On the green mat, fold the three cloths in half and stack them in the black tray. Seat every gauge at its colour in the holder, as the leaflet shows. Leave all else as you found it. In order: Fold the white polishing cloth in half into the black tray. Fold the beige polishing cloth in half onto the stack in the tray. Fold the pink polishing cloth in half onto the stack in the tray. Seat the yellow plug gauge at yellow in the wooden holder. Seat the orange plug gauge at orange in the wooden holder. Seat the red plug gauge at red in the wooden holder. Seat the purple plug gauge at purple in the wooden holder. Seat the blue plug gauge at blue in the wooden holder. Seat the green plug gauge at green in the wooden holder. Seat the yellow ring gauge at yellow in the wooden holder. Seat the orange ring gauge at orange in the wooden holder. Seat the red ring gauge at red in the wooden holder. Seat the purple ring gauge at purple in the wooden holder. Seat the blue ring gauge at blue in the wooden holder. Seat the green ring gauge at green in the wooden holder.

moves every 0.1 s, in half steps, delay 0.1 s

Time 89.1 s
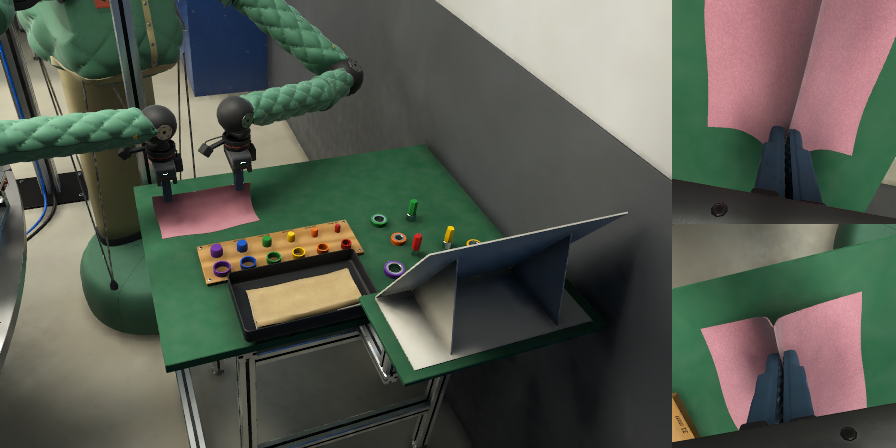C541 R411735539500600500464500593002e305658476 L454735555501600500464500593002e521701659

R498454502e506472494 L498454502
R498456502 L498456502
R500456502 L500454502
R500460502 L500460502
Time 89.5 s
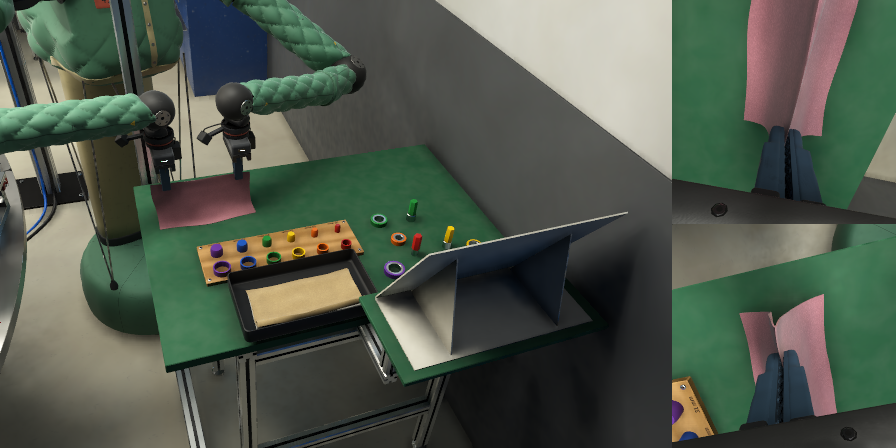C541 R411727539500600500464500593002e305653474 L454727555501600500464500593002e523698656

R500464502 L500466502
R498472502 L500474502e510478488
R498482502 L500482502e514472490
L500488502e510480494
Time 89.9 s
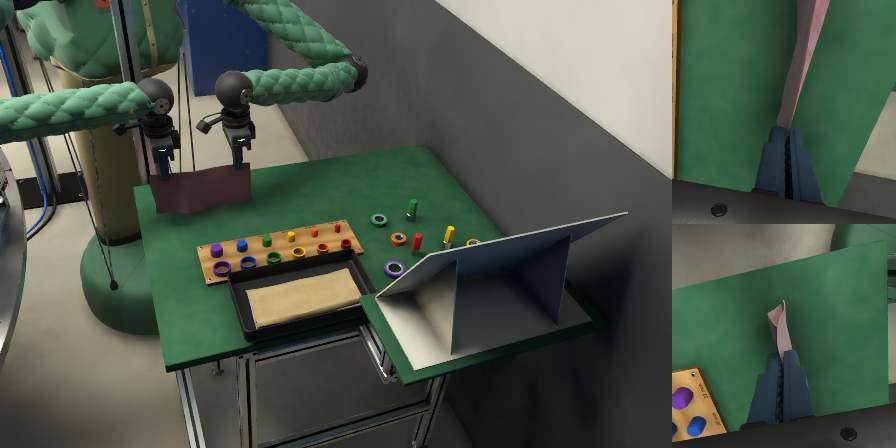C541 R411721539500600500464500593002e305650474 L454721555501600500464500593002e525694654

Le502496496
hold
hold
hold
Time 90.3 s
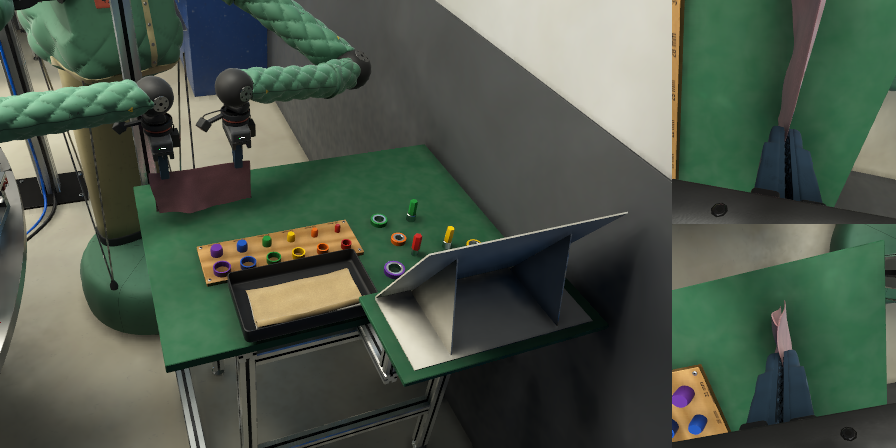C541 R411720539500600500464500593002e305650474 L454720555501600500464500593002e525694654

hold
L500500502
hold
hold
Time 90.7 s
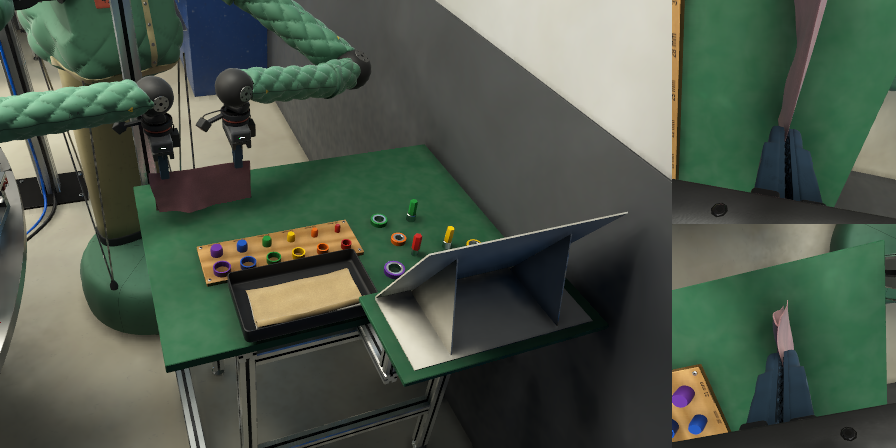C541 R411720539500600500464500593002e305650474 L454721555501600500464500593002e525694654

hold
hold
hold
hold
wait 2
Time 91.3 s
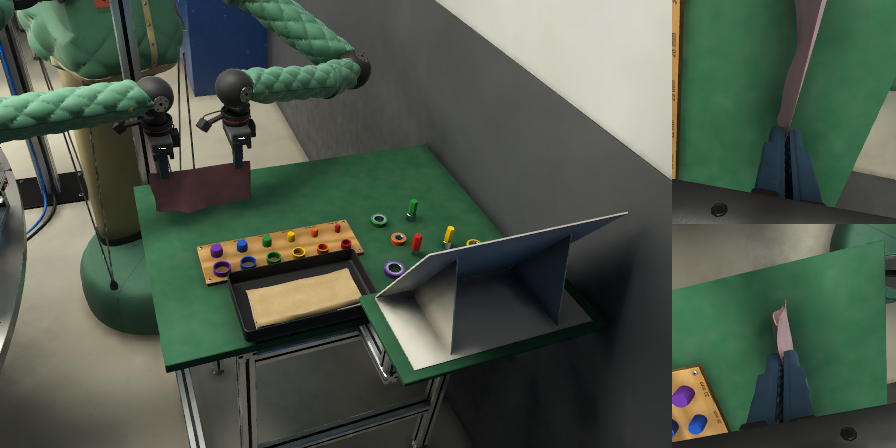C541 R411720539500600500464500593002e305650474 L454721555501600500464500593002e525694654

R504496498 L504494498
R508492494 L508490494
R516486488 L516486488
R521480481 L521482481e508482488
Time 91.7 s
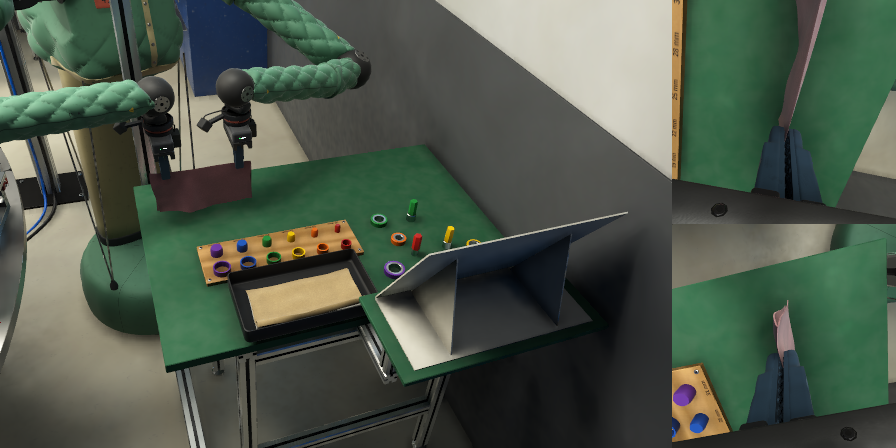C541 R412720538500600500464500593002e305650474 L455720554501600500464500593002e526693653

R529474471 L529474473e521452481
R535470465 L537470467e523444477
R543468463 L545466461e517456480
R545472463 L545472461e508476482
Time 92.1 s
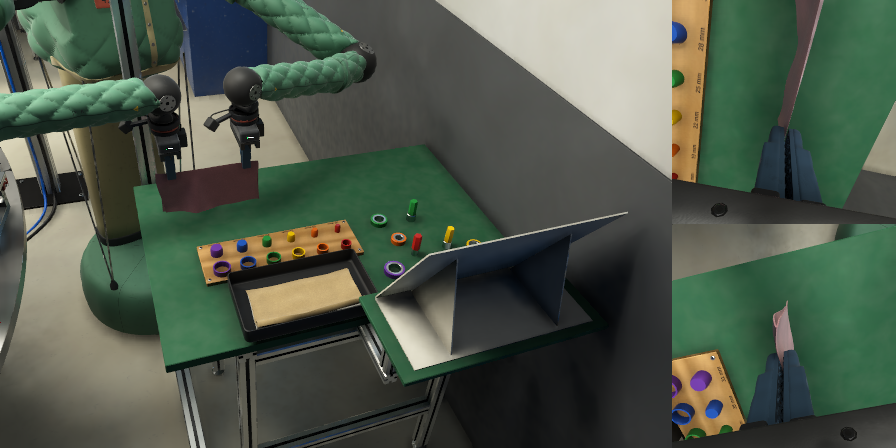C541 R419715531500600500464500593002e309646473 L462715548501600500464500593002e529684650

R549476459 L549476461e503480480
R551482459 L553482461
R555490460 L555488458
R559494458 L559494458
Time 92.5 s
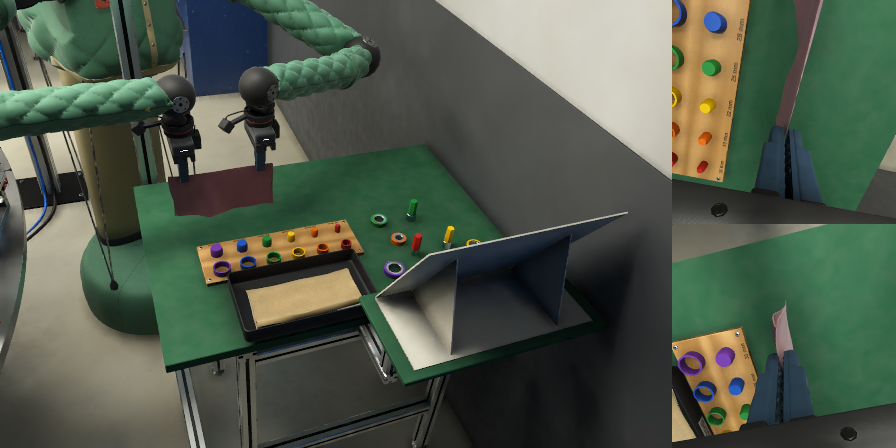C541 R429711523500600501464500593002e315644473 L472711539500600500464500593002e530680647

R561496456e552498503 L561496456
R559496458 L561496458
R561496456 L561496456
R561496456 L563496456e499484476
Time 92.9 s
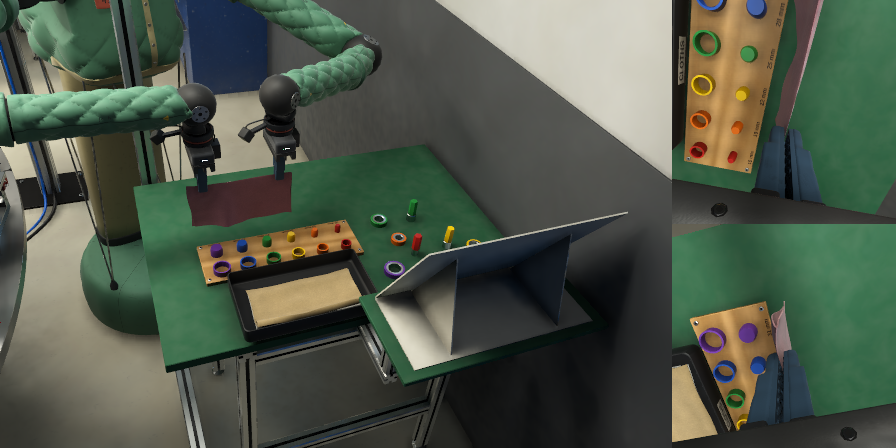C541 R444711512500600501464499593002e324643473 L487711528500600501464500593002e531678644

R559498458 L561496456
R559498458 L559496458
R557498456 L557498456
R551498457498502500500e550502509 L553498457
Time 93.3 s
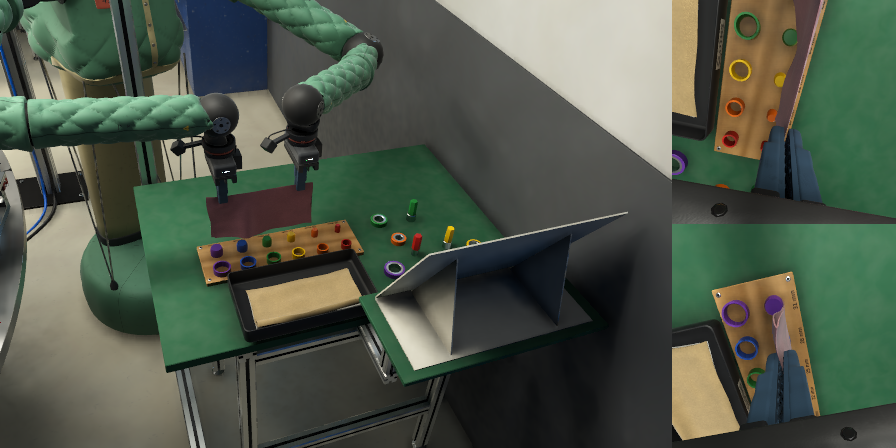C541 R455711504500600501464499593002e333644474 L498711520500600501464499593002e530675640

R545498457e548500509 L545498457
R541498457e542504509 L539498457
R533500457e538510509 L533500457
R527502457e530506507 L529500457
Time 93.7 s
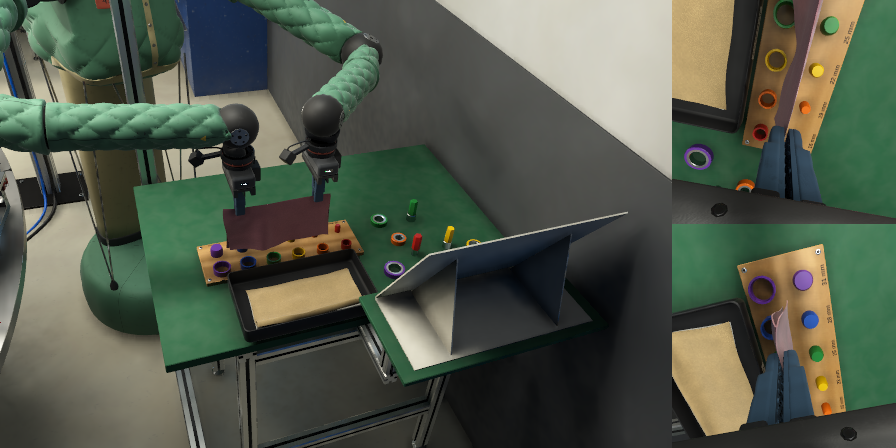C541 R465711494499600500465500594002e341643475 L508711510500600501464500593002e529673634

R527502457 L527500457
R527502457 L527500457
R525502461 L525502461
R521504463 L521504463498502500500e481492455
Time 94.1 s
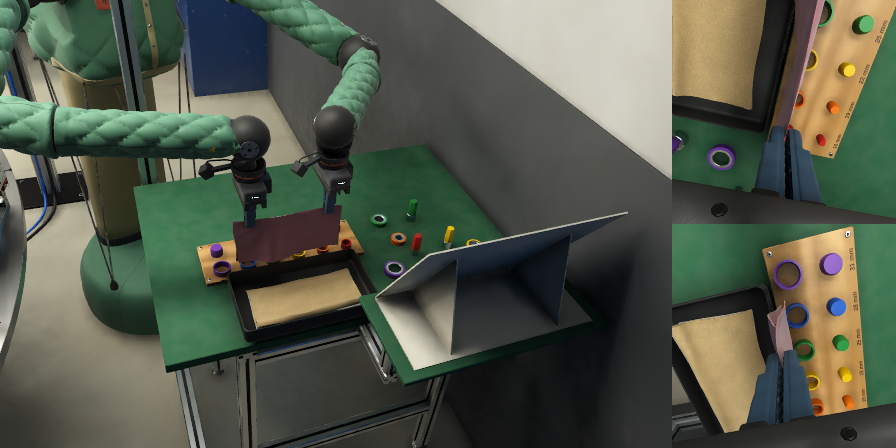C541 R471712486500600500465500594002e345643476 L513712502500600501464500593002e526672626

R517508470 L517508472
R513510478 L513510478
R508514484 L508514484
R504516488 L506516488
